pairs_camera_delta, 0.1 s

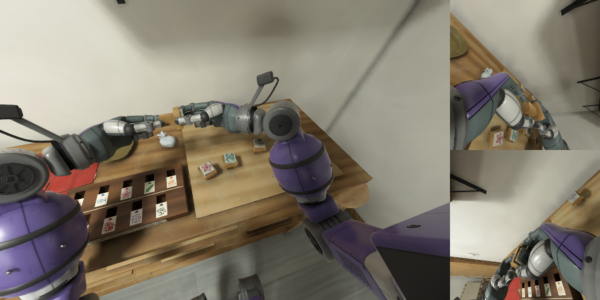R -102 -77 350, -96 22 -19, -27 -44 86, 37, tips 15 21 124, 24 72 125, 6 73 125, -10 42 56. L -149 -65 339, 95 -23 21, 29 39 -87, 23, tips 15 -20 124, 15 -73 125, 6 -44 74, -10 -40 66. Base. Head -16 50. Camera 1229, 0 -64 -77

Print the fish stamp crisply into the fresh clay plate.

R: position x=+0 y=+0 z=+0 grip=-15 thumb thumb_x=+2 thumb_y=+20 thumb_z=-5 index index_x=-1 index_y=-9 index_z=-2 middle middle_x=+0 middle_y=-11 middle_z=-3 ring ring_x=+0 ring_y=+0 ring_z=+0 | L: position x=+14 y=-3 z=+3 rotation rx=-0.4 ry=-0.2 rz=-0.2 grip=-1 thumb thumb_x=+0 thumb_y=+0 thumb_z=+0 index index_x=+0 index_y=+0 index_z=+0 middle middle_x=+0 middle_y=+0 middle_z=+0 ring ring_x=+0 ring_y=+0 ring_z=+0
